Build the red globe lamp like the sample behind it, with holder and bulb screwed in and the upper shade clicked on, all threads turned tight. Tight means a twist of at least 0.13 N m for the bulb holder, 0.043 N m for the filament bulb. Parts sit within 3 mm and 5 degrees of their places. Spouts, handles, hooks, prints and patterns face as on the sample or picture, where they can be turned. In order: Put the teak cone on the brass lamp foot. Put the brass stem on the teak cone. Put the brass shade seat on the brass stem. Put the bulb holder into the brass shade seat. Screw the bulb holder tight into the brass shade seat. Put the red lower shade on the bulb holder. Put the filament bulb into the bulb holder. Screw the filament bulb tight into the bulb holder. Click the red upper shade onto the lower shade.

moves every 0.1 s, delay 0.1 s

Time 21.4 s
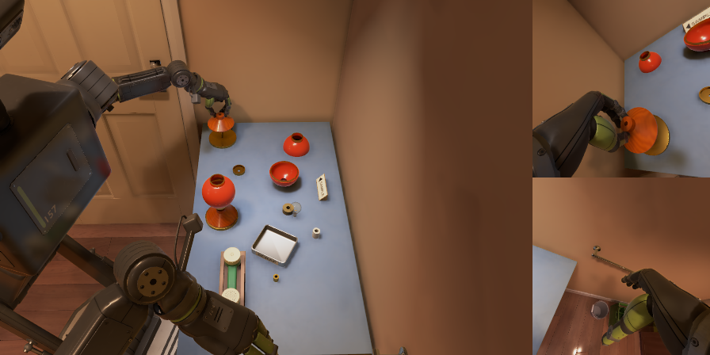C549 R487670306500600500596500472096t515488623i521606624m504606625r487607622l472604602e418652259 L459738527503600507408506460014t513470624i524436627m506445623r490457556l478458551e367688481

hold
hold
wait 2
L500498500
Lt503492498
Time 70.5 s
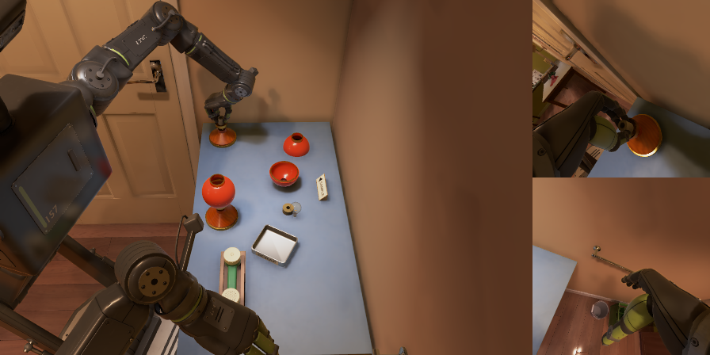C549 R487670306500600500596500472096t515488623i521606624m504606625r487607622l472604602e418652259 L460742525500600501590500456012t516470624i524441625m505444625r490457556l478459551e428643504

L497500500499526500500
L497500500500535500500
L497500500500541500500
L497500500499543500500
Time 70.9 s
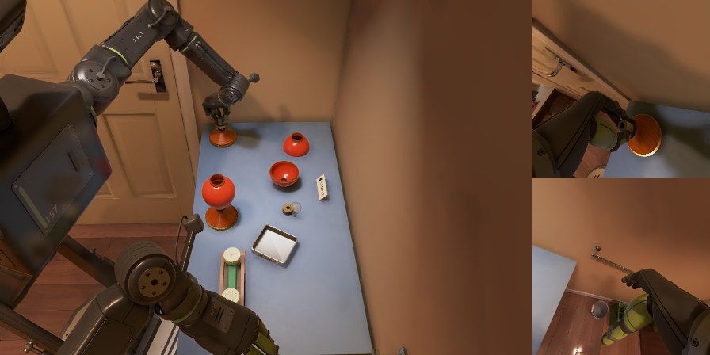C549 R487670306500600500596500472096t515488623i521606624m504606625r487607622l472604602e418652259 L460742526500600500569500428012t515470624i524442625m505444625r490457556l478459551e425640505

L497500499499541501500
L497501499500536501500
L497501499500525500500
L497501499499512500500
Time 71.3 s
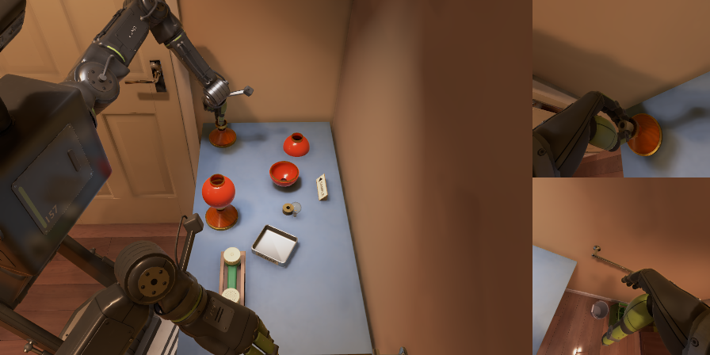C549 R487670306500600500596500472096t515488623i521606624m504606625r487607622l472604602e418652259 L460742526500600501517501402011t515470624i524442625m505444625r490457556l478459551e419633506

hold
hold
L497501499500501500500
L497500499500509500500
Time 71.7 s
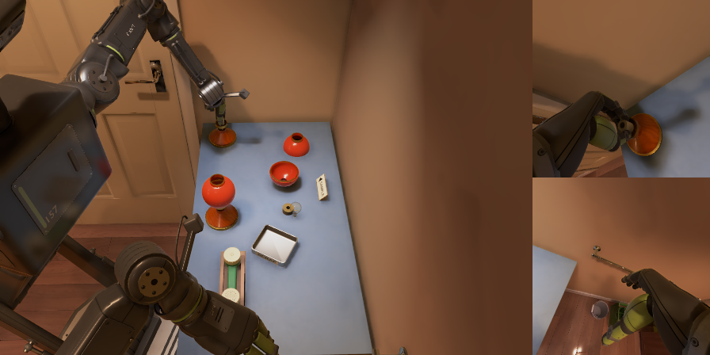C549 R487670306500600500596500472096t515488623i521606624m504606625r487607622l472604602e418652259 L460742526500600500507500400011t515469624i524442625m505444625r490457556l478459551e418632506

L497501500500520500500
L498501500499533500500
L498500500499542501500
L498500500499547501500
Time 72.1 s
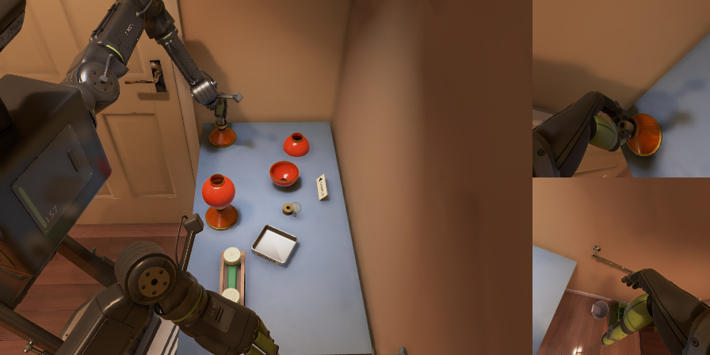C549 R487670306500600500596500472096t515488623i521606624m504606625r487607622l472604602e418652259 L460742526501600500479500402011t515469624i524442625m505444625r490457556l478459551e416629506

L498500499499548500500
L499500499499548500500
L489502502500548503500
L469506508500546509500
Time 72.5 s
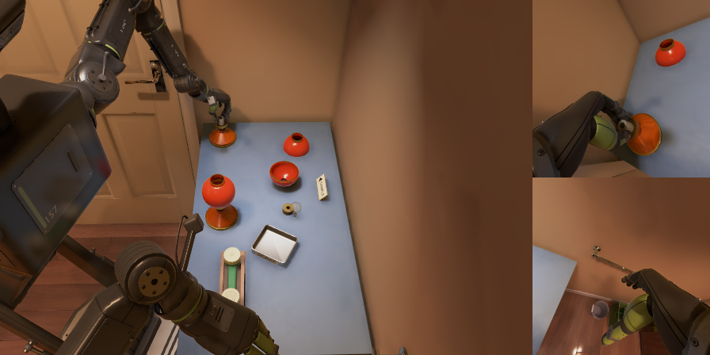C549 R487670306500600500596500472096t515488623i521606624m504606625r487607622l472604602e419652259 L461742527500600500421500439011t515469624i524442625m505444625r490457556l478459551e408626507

L473504507500541508500i497514495
L505498496498533498500
L521497490497520494500
L517497493498507496500i497510496m501506497
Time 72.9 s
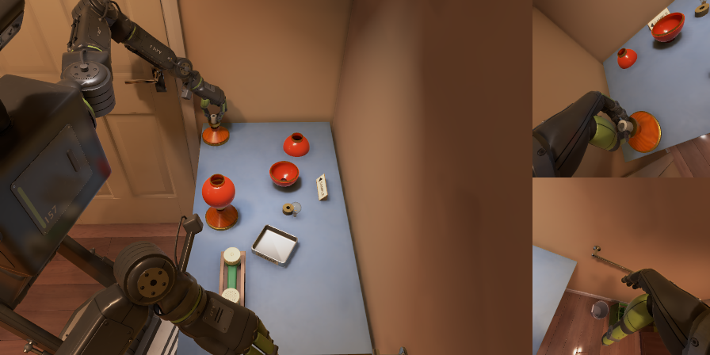C549 R487670306500600500596500472096t515488623i521606624m504606625r487607622l472604602e419652259 L456742528496600502400496492012t513471624i524443625m505444625r490457556l478459551e383642505

hold
Lt504478492
Le503498501
L501497498500499499500t502487497i499506498m500504499
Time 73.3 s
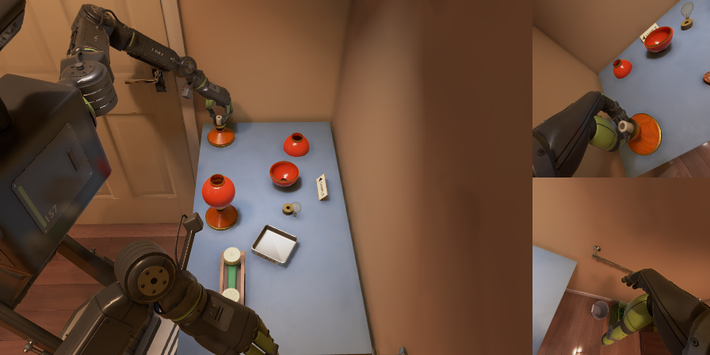C549 R487670306500600500596500472096t515488623i521606624m504606625r487607622l472604602e418652259 L460742527499600501400499498012t513470624i524442625m506444625r490457556l478459551e383646505

L501496498500498499500t500499500i500501500m500501500
L500496498499494500500t500502500i500499500m500499500
L498496499500487500500t500504500i500496500m500496500
L496496499501481500500t501507499i500490499m500489499r500501502l500501501
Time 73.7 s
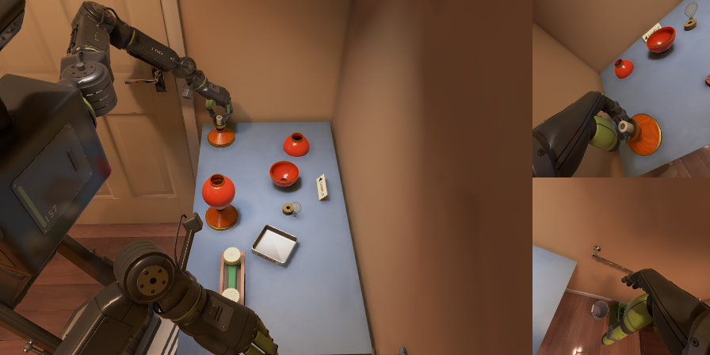C549 R487670306500600500596500472096t515488623i521606624m504606625r487607622l472604602e418652259 L460742527500600500400500494015t513472625i524441626m506442626r490457556l478459551e384643505

L497497498500477500500i500490499m500489499r500502504l500501503
L499499498500476500500t501501500i499493500r500504505l501502506e540471502
L499500499501476500500t501498500i499498500m500498500r500502506
L498500500501476500500r500500504
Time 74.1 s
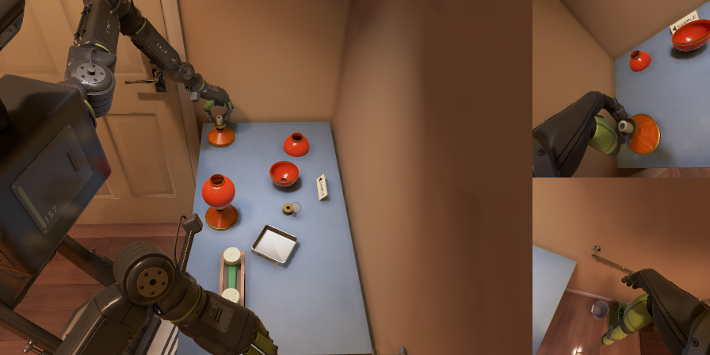C549 R487670306500600500596500472096t515488623i521606624m504606625r487607622l472604602e418652259 L460741526500600500407500463031t514478624i524431625m506431625r490459559l478460554e397629507

L499499500501471500500t501498500i500501500r500499503l500500502
L500499500501462500500r500500502l500500502
L500499499501456500500r500500502
L500499499501450500500r500500502l500500502
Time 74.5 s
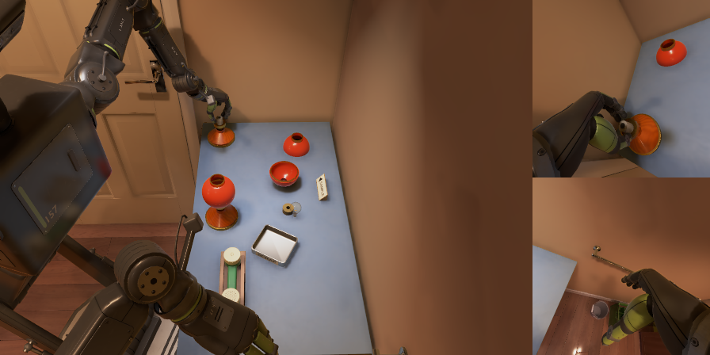C549 R487670306500600500596500472096t515488623i521606624m504606625r487607622l472604602e418652259 L460741526501600500433501425028t515475624i524432625m506432625r490459564l478461558e410625506

L500499499501444500500
L500499499501442500500
L501499500501441500500
L502499501501441500500
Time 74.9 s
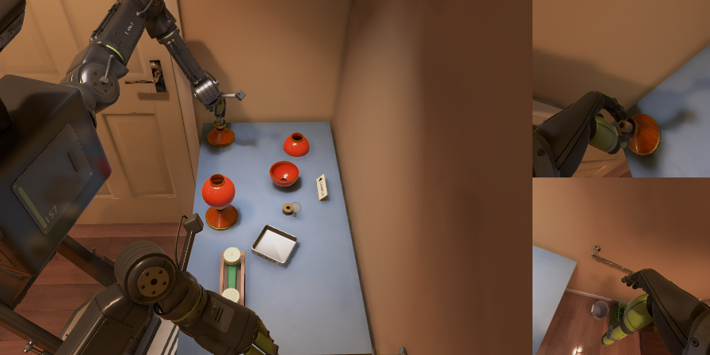C549 R487670306500600500596500472096t515488623i521606624m504606625r487607622l472604602e418652259 L460741526500600501507501400028t515475624i524432625m506432625r490459566l478461559e418631506

L502498501501442499500
L502498501501449499500
L501498501500459500500
L500498500500476500500
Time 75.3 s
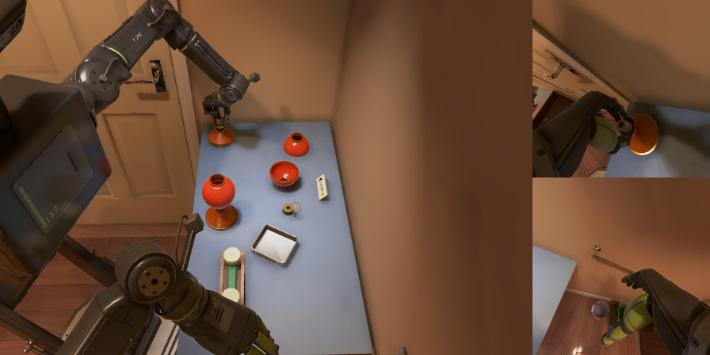C549 R488670306500600500596500472096t515488623i521606624m504606625r487607622l472604602e418652259 L460741526500600501578500438028t515475624i524432625m506432625r490459566l478461559e426641505

hold
hold
hold
hold
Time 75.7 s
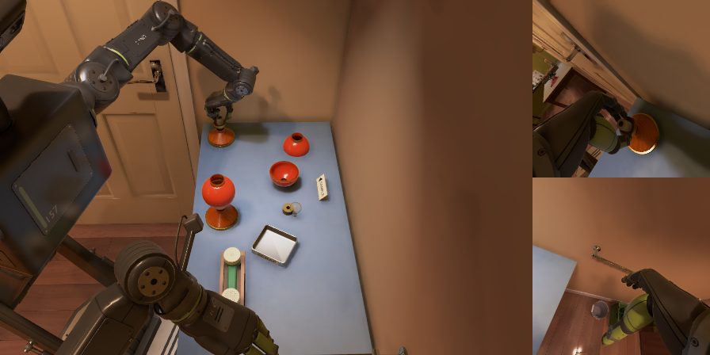C549 R487670306500600500596500472096t515488623i521606624m504606625r487607622l472604602e418652259 L461741526500600500590500456028t515475624i524432625m506432625r490459566l478461559e428643504

hold
L499499501
hold
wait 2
L499498499500503500500t500489500i500511500m500511500
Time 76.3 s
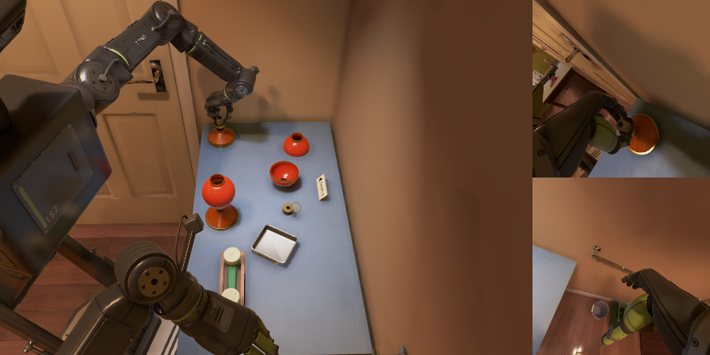C549 R487670306500600500596500472096t515488623i521606624m504606625r487607622l472604602e418652259 L461741526500600500590500456028t515475624i524432625m506432625r490459566l478461559e428643504

L497499499500510500500t500495499i500502499m500503499
L497500500500521500500t501487496i499505498m500506497r500500498l501500498
L498500499499535500500t502483493i499505497m499507495r500500497
L498499499499543500500t502485494l501499497
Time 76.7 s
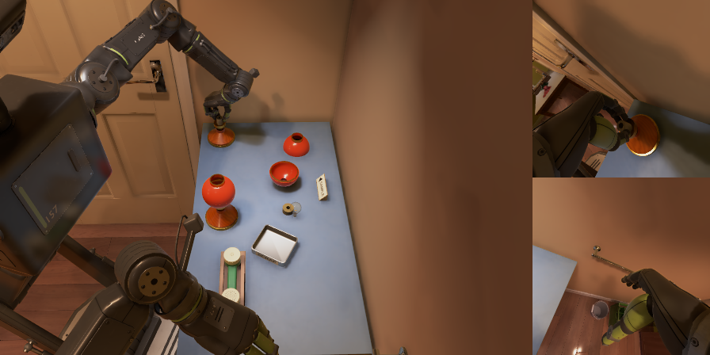C549 R487670306500600500596500472096t515488623i521606624m504606625r487607622l472604602e418652259 L460742526500600500581500442016t515468623i523437624m506436625r490459565l478461559e427641505

L497499499500546500500t500490497m500507498r500500497
L496500500500547500500t500487496i499504499m500508498r500500497l501500498
L496501500499546500500t499484495i499505499m500509498l500500498
L497502500499546500500t499482493r500500497l500500498
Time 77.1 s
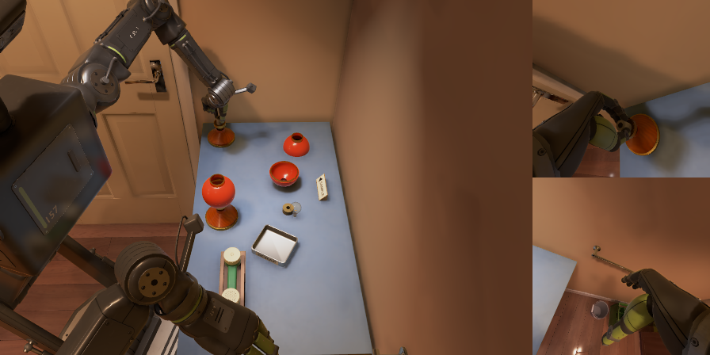C549 R487670306500600500596500472096t515488623i521606624m504606625r487607622l472604602e418652259 L460742526500600500528500404012t517466623i523440623m506437624r490459562l479460556e421634506

L497502501499546500500i499505498m500508497l500500498
L496501501499547500500t499480493i499507498m500510497r500499497l500499498
L496501502500547500500l500499498
L497502503500546500500t498480493r500499498l500499498
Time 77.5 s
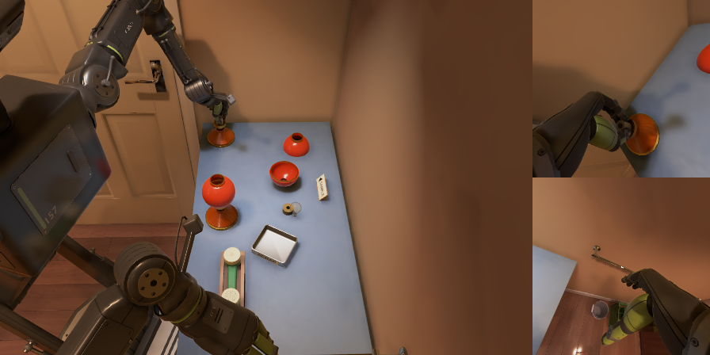C549 R487670306500600500596500472096t515488623i521606624m504606625r487607622l472604602e419652259 L460742526500600500459500409011t517466623i523441623m506438624r490459559l479460554e416626506

L497502503499545500500
L486503507499543503500
L440509522501542518500r499499499l500499499
L458508515501533512500
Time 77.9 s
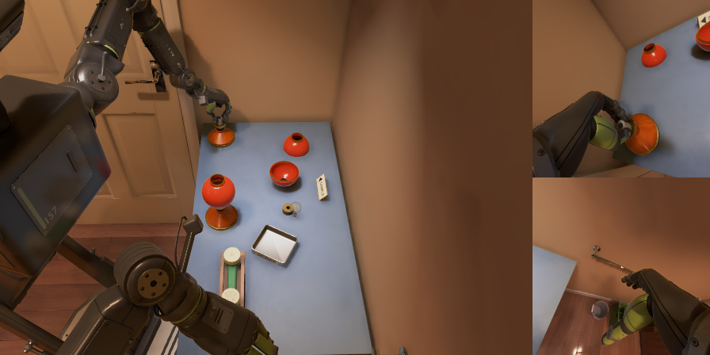C549 R487670306500600500596500472096t515488623i521606624m504606625r487607622l472604602e419652259 L459742526500600500411500454011t517465623i523441624m506437625r490459557l478459552e406626507

L516501494497517494500t500482493m500512495
L546497482495507487500t503480491i500502499r500499499
L527497492498501494500t502484493i500504499m500508497
Lt502490496
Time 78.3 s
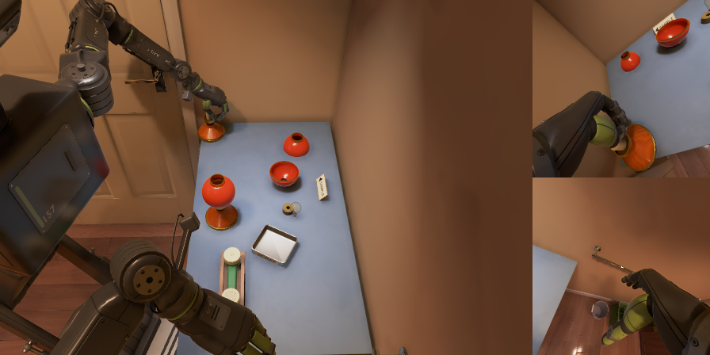C549 R486670306501600500596499472096t515488623i521606624m504606625r487607622l472604602e418652259 L458742527499600500402500482000t516454619i522445623m506446621r490458556l478458551e385640506

L500498498500500500500t499511506i501497503m501497504r500503510l501503509
Li501498503
Lt500504502i500498501m500498502r500502508l501502507
Lt501488495i498507497m499507497r500499500l500500499
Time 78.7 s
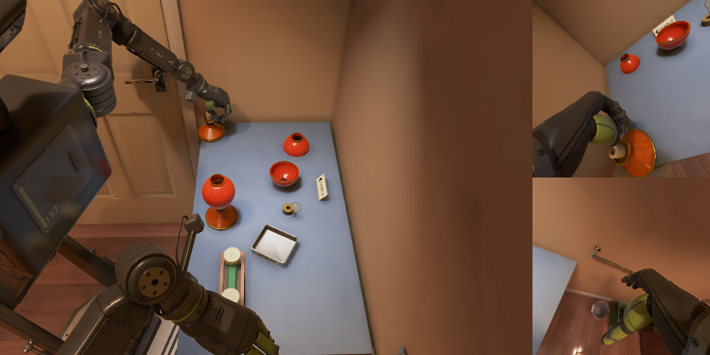C549 R487670306500600500596500472096t515488623i521606624m504606625r487607622l472604602e418652259 L459742526499600500402499482001t515459623i524442625m506444624r490460563l479461557e386640506

Lt503477490i497512495m499512495r500500497l501500497
Lt499509502i500496501m500495501r500500501l500500501
Lt499518503i501489501m501486502l500500502
Li501489501r500500502l500500502
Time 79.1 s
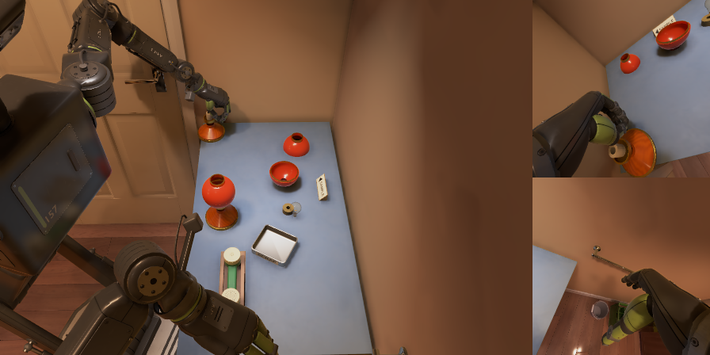C549 R487670306500600500596500472096t515488623i521606624m504606625r487607622l472604602e418652259 L459742526499600500402499482000t516454621i523445624m506448623r490460563l479461557e386640506

Lr500500501l500500501
hold
hold
hold
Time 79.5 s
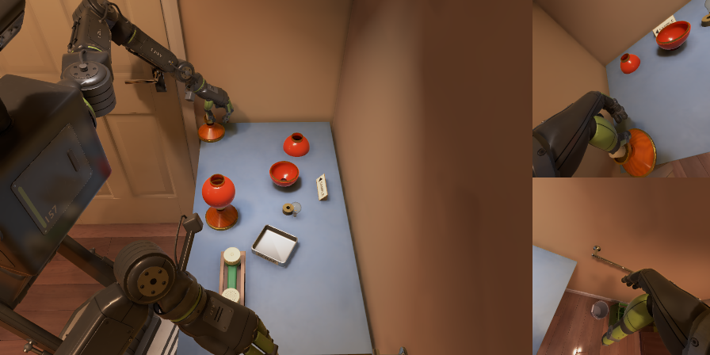C549 R487670306500600500596500472096t515488623i521606624m504606625r487607622l472604602e418652259 L459742526499600500402499482022t515471624i524434625m507434625r490460566l479461560e386640506

L500496499
L500494499
L499490499
L499486499
